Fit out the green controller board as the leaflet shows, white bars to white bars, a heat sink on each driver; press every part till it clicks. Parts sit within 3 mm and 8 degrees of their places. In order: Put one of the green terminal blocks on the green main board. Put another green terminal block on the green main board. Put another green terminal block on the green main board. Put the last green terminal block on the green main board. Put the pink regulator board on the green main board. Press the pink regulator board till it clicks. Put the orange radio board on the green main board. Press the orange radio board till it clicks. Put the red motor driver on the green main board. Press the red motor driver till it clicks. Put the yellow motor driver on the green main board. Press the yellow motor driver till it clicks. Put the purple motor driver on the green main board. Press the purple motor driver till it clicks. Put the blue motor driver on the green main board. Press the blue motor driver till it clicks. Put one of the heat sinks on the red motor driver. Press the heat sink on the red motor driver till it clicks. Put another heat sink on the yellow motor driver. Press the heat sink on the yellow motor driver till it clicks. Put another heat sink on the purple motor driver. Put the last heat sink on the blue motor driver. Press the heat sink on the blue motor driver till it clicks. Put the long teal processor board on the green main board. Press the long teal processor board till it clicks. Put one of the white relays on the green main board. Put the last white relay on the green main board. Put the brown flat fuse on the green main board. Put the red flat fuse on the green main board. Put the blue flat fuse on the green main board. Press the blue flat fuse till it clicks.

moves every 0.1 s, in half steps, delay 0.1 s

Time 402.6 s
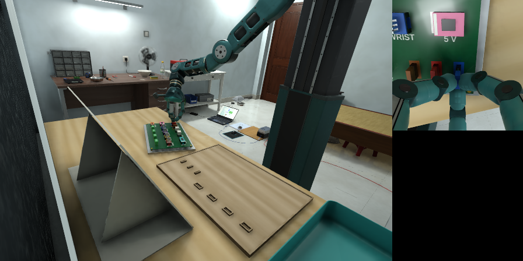C523 R475588491502600495522505597002t500490651i508505652m492505652e528506477

Rt500516491i479486484m520488486
R500506500t500519488i475484480m524485482
R500508500i475483479m524485481
R500510500t500520488i475483479m524485481
R501514498i475483479m524485481
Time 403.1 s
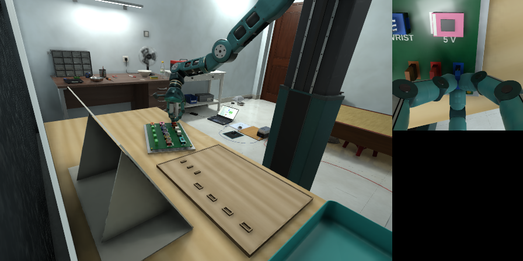C523 R475589491502600495522505597001t500491651i508505651m493504651e528505477

R499520497i475483479
R499522497i475483479
R501520498i475484479
Ri475484479
R501508498t500519488m526485479
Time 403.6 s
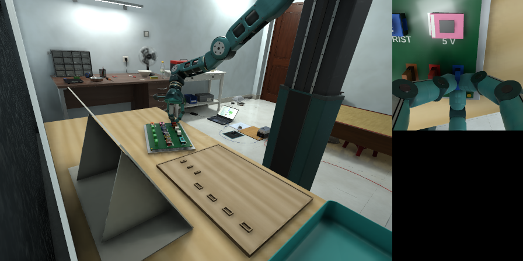C523 R475590491502600495522505597001t500491651i508504651m493504651e525503479

R501504498
hold
R501504498
hold
hold
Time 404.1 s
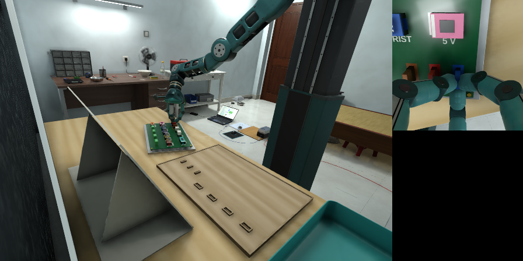C523 R475590491502600495522505597001t500491651i508505651m493504651e527504478

Rt500515492i480488486m520489486
Rt500505497i493496496m507496496
Rt500499500i501500500m499500500
Rt500499500
Rt500499500i501501500m499501500
Rt500498500m499501500
hold
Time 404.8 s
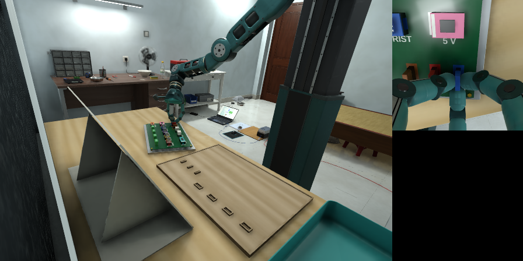C523 R475591491502600495522505597006t500489651i510506652m491505652e527504478

Ri500500499
Rt500500499
Rt500501499
Rt500501500
hold
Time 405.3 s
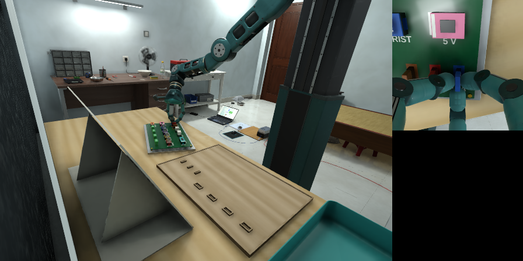C523 R475591490502600495522505597007t500488651i511506651m490506652e527504478

hold
hold
hold
hold
R499500502
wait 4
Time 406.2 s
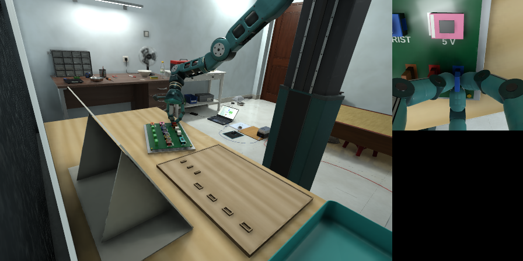C523 R475591491502600495522505597007t500488651i511506651m490506652e526504478

hold
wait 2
R500480500
R500462500
R503470499t500501499
R503490499t500499500i501501501m498501500
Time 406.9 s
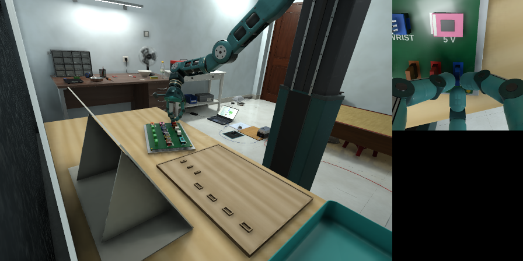C523 R475587491502600495522504597007t500488651i511506651m490506652e529506476

Rt500498501i502501501m497502500
Rt500497502i502501501m497502501
Rt500500502i499500501m501499501
Rt500503501i497498501m503498501
Rt500505500m504498500
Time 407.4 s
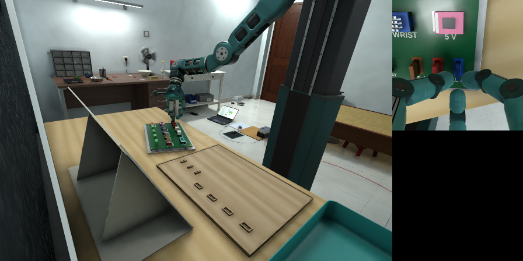C523 R475586491502600495522505597012t500486652i512507652m487507652e530507476

Rt500506500i495497500m505497500
Rt500505500i495497500m505497500
Rt500505500i495497500m505497500
R498500499502504501500t500504498i495497497m505497497
R493498496504530500500t500506497i493496496m507496496
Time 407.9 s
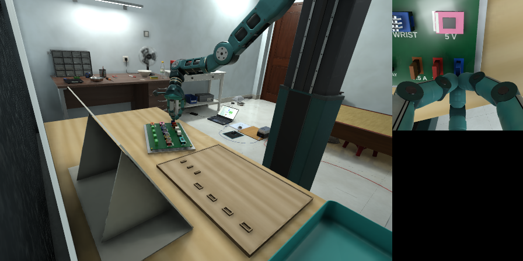C523 R475586491502600495522505597000t500492654i508504654m492504654e529507476

R489498491504558500500t500506497
R491496492506570501500
R496496495506568501500
R499500497504544500500
R500506500
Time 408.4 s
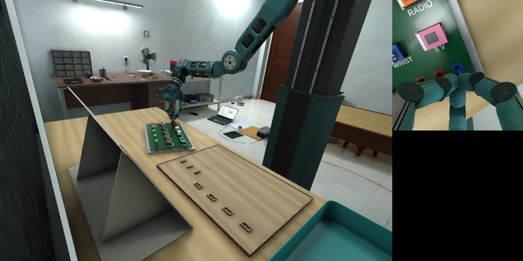C523 R473585490500600499563501577000t500493653i507504653m493504653e539515469

R499512502502502501500
R499516502
R504512500
R507512500m506497497
R506514499
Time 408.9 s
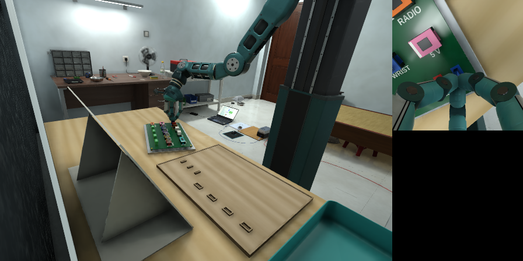C523 R473586490500600500569500572000t500493653i507504653m494504653e540516468

R504516500t500505497
R503522502t500516491i481489487m517490489
R502526501t500526483i469482474m529483476
Rt500531477i464479464m534480467
Rt500532477i464479465m535480468
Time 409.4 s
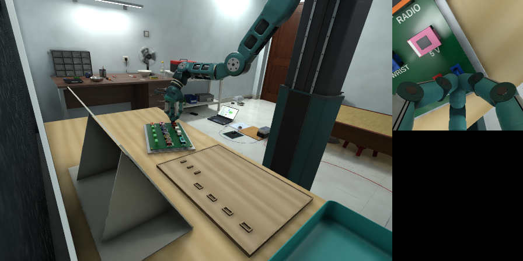C523 R474587490499600500569501572000t500493653i506503653m495503651e540516468

R503516499
R504506500
R504496500
R504484500
R504472500
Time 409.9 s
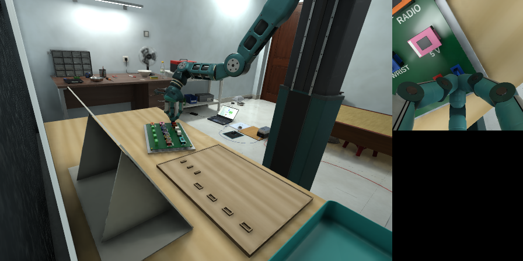C523 R473587490500600500569500572000t500494653i506503652m495503651e541517467

R502466501
R500480500
R500494500
hold
hold
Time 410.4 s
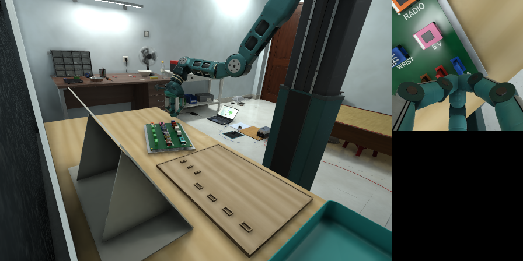C523 R474581490500600500569500572000t500494652i505503652m495503651e542517467

R500478500t500523485i471483474m528484476
R498452499t500487504i504503501m494503502
R490428501500506500500t500441506i552530506m447530507
R478420505500516500500t500428501i562536502m437537503
R452434513500534500500t500442495i557533496m443533496
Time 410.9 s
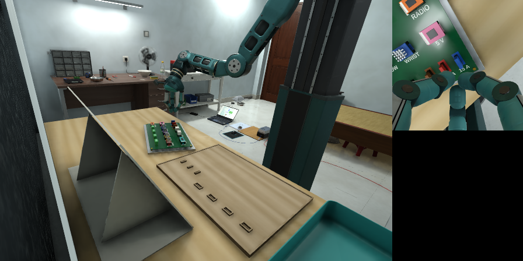C523 R473573490500600500570500571026t500474658i517510657m483510657e541517467

R431458516498548499500t500472493
R432482514498546499500i512507495
R446494511500536500500
R471500505502520501500m499500499
hold
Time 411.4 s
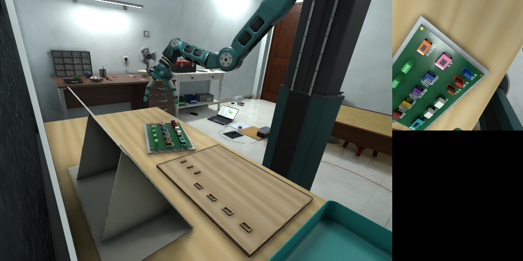C523 R459563493500600499590500543148t500415653i573542653m427542653e532511469

Rt500501500
hold
Ri499500500
hold
hold
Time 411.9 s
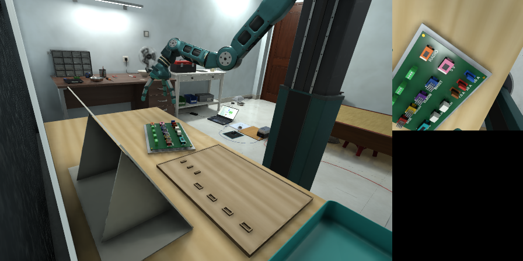C523 R458562493500600500592500540148t500416653i573542653m427542652e532511469

hold
hold
hold
hold
hold
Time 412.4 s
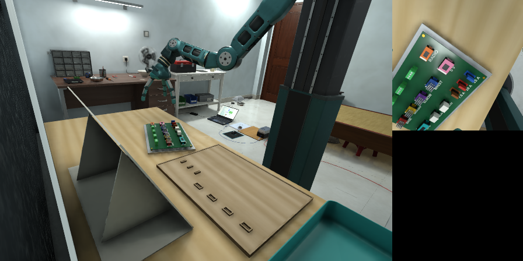C523 R458563493500600500591500540148t500416653i573542653m427542652e532511469

hold
hold
hold
hold
hold
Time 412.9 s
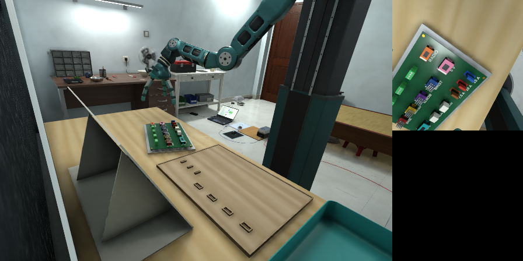C523 R458563493500600500591500540148t500416653i573542653m427542652e532511469

done
